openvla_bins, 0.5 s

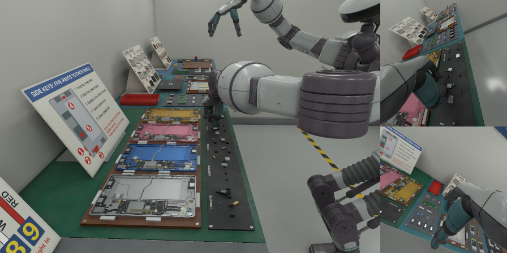R 182 -485 1291, 1 91 41, -100 -3 9, 119, tips 21 -14 152, 30 130 154, 6 130 155. L 96 -4 1057, 3 90 43, 36 39 -85, 0, tips 24 -48 133, 28 -66 135, 9 -55 79. Base. Camera 444, -1 -91 -41

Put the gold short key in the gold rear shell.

128 128 128 128 128 128 255 128 128 128 128 128 128 128 128 128 80 110 171 123 176 135 0 128 128 128 128 128 128 128 128 128 128 128 128
